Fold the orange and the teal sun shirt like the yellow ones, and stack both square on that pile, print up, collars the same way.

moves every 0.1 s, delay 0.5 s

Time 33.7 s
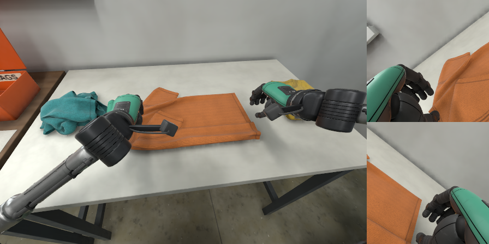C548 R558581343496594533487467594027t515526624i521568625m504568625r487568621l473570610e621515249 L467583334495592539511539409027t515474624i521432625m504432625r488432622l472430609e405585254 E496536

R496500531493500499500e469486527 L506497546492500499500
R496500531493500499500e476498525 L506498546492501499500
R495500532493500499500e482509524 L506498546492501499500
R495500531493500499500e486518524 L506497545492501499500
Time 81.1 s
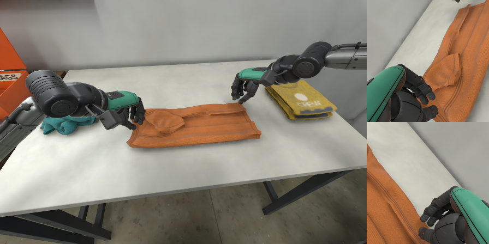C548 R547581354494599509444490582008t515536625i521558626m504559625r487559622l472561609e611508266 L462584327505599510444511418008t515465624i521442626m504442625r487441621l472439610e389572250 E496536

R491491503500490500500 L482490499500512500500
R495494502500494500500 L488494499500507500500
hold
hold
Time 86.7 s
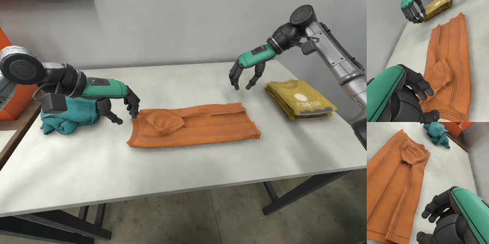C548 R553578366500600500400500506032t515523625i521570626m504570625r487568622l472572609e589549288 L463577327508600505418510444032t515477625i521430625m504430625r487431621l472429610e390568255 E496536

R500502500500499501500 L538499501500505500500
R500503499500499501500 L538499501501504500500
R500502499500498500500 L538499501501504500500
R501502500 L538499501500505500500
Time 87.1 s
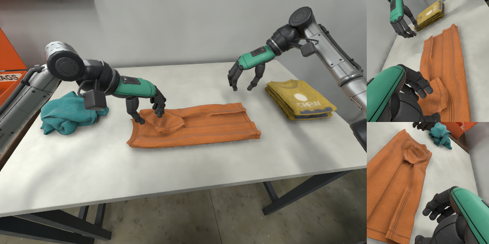C548 R553579366500600500400500504036t515521625i521572626m504572625r487573622l472574609e589550289 L480577327508600504414509450035t515478624i521428626m504428625r487427622l472425610e400571265 E496536

R500502500500499500500 L538500502500505500500
R500503500500499500500 L537502502500504501500
R500503499500498500500 L536503503500503501500
R500503499 L535504503500503501500
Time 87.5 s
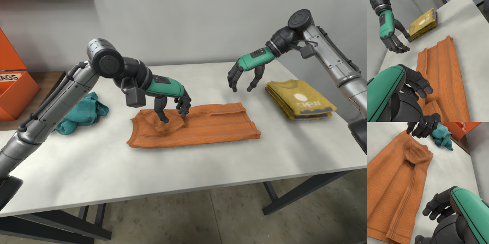C548 R553580365500600500400500502036t515521625i521572626m504572625r487573622l472574609e589550289 L497577328508600504411509456035t515479624i521428626m504428625r487427622l472425610e412571274 E496536

R500503499500499500500 L535504503500503501500
R500503500500498500500 L535504503500503501500
R500503500 L535504503500503502500
R501503500500499500500 L535504503500503502500
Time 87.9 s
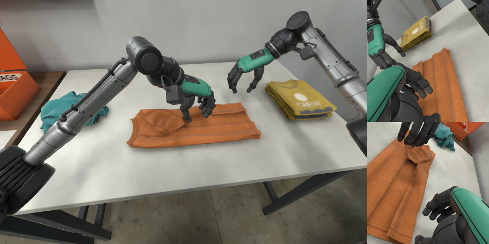C548 R553582366500600500400500500036t515521625i521572626m504572625r487573622l472574609e588550289 L513578329506600502408507462035t515479624i521428626m504428625r487427622l472425610e424569280 E496536

R501504499500499500500 L536504503500503501500
R500504499500498500500 L536504502500503501500e526483508
R500503499 L535504502500503501500e522474510
R500503499500498500500 L534504504500503501500e523472509
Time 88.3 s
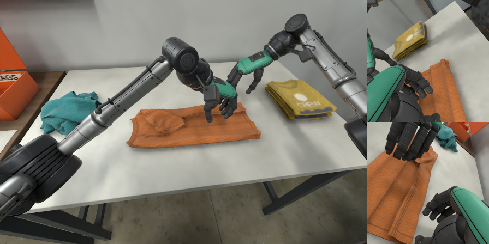C548 R553583365500600500400500497036t515521625i521572626m504572625r487573622l472574609e587550289 L528580330504600501406504466035t515479624i521428626m504428625r487427622l472425610e437566285 E496536

R500504499 L532505504500502501500e525474506
R500505500 L522507502500502501500e517484503
R500506500 L511509501e507493501
R499508499 L505511501500501499500e502498500
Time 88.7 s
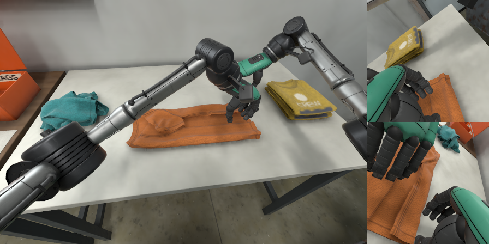C548 R553585365500600500400500495036t515521625i521572626m504572625r487573622l472574609e587551289 L544583331501600500404501471035t515479624i521428626m504428625r487428622l472425610e450559288 E496536

R499507499 L504510501500502499500e502499499
R500508498 L504511500e503499499
R501508498 L504510500500501499500e503499500
L503506500
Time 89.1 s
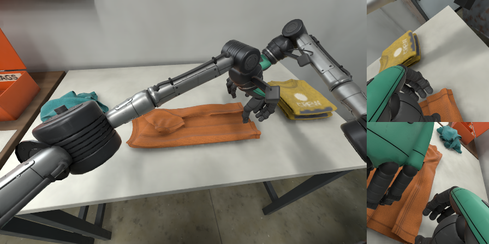C548 R553587365500600500400500494036t515521625i521572626m504572625r487573622l472574609e587551289 L554586332499600500403499474035t515479624i521428626m504428625r487428622l472425610e458551290 E496536

R500501500 L501502500
hold
hold
hold
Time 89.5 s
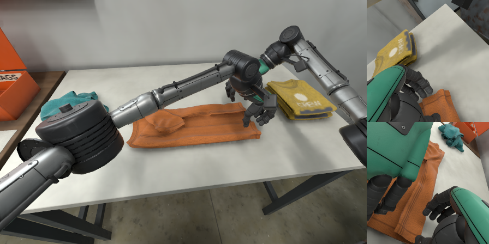C548 R553591365500600500400500494036t515521625i521572626m504572625r487573622l472574609e587553288 L556591333500600499403500476035t515479624i521428626m504428625r487428622l472425610e459550289 E496536

hold
R498503499 L499503499500501501500
R496506497500499500500 L497507498e496499502
R495508497 L497508498500502500500e494498502
R495508497 L497508499501502500500e494498502
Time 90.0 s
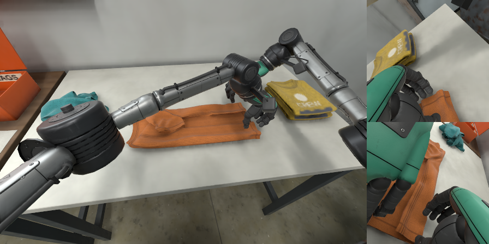C548 R553591365500600500400500494036t515521625i521572626m504572625r487573622l472574609e587553288 L556591333500600500403500476035t515479624i521428626m504428625r487428622l472425610e459550289 E496536

R494506497501499500500 L497507499501502500500e495499501
R495507497 L497508498e496499501
R498506498 L498507499500501500500e497498500
R499506499 L499506500e499498500
R500506500 L499506500e499498501
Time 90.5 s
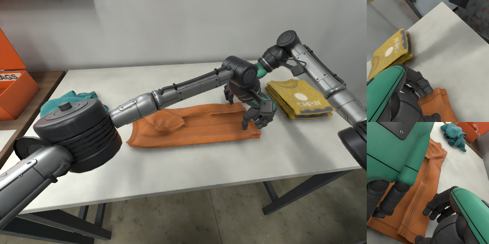C548 R552594364500600500400500493036t515521625i521572626m504572625r487573622l472574609e587555287 L555594332500600500402500479035t515479624i521428626m504428625r487428622l472425610e457549290 E496536

R500505500 L499506500e499497501
hold
hold
hold
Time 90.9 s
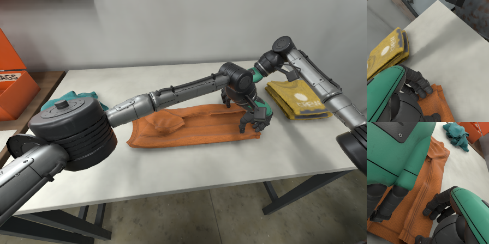C548 R550597363500600501400500492036t515521625i521572626m504572625r487573622l472574609e587557287 L554597332500600501402500481035t515479624i521428626m504428625r487428622l472425610e456549290 E496536

R500501500
R500502500 L500501500
R500503500 L500502500
R500503500 L500502500
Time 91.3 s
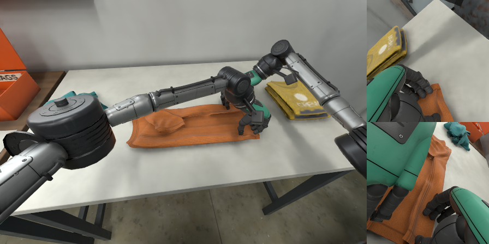C548 R550599363500600501400500492035t515521625i521572626m504572625r487573622l472574609e587557287 L554599332500600501402500481035t515479624i521428625m504428625r487428622l472425610e456548291 E496536

R500503500 L500502500
R500503500t499500499 L500502500
R500504500 L500503500i500499500
Rt499501500
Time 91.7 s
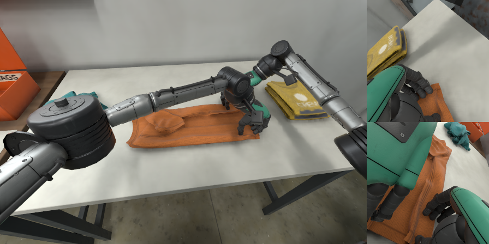C548 R550599363500600501400500492035t515521625i521572626m504572625r487573622l472574609e587557287 L554599332500600500402500480035t515478624i521428625m504428625r487428622l472425610e456549291 E496536

hold
R500504500m500502500 Lm500499501
R500504500499500499500m500502501 L500503500
hold
Ri500501499
hold
Lm499499500
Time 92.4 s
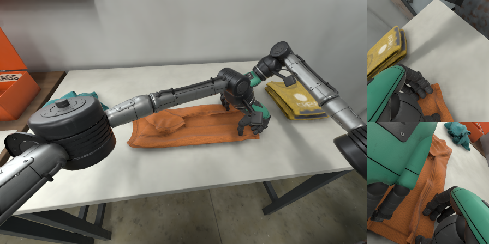C548 R550600363500600501400500492035t515521624i521571626m504571625r487573622l472574609e587558287 L554600332500600501402500480035t515479624i521428625m504428625r487428622l472425610e456549291 E496536

Ri500501500
Rm500502501
Rt500504500i500500501m500498501r500497500l500497500 Lt500497500i500502500m500502500r500503500l500502500
Rt500506500i500497501m500495500r500495500l500495500 Lt500495500i500504500m501505500r500505500l500504500
Rr500495500 Lt500495500i500504500
Rt500505500i500495500m500494500r500495500l500495500 Lt500495500i500504500m500505500r500505500l500504500
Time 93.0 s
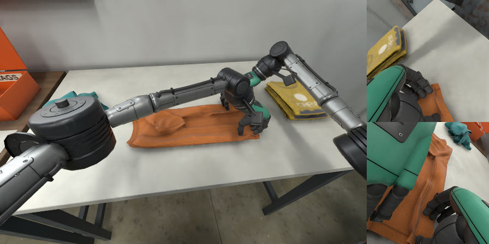C548 R550600363501600501400501492036t515521625i521572625m504572625r487573622l472574609e587557287 L554600332500600501402500480035t515479624i521428625m503428625r487428622l472425610e456549291 E496536

Rt500505500i500495500m500495500r500495500l500495500 L500504501t500495500i500504500m500505500r500505500l500505500
R501505500t500505500i500495500m500495500r500495500l500494500 Lt500495500i500504500m500505500r500505500l500505500
Rt500505500i500495500m500495500r500495500l501494500 L500503500t500495500i500504500m500505500r500505500l500506500
Rt501506500i500495500m500495500r500494500l501494500 Lt500495500i500504500m500505500r500505500l500506499
R501504500t501506500i500494500m500495500r500494500l500494500 Lt500494500i500504500m500505500r500505500l500507499
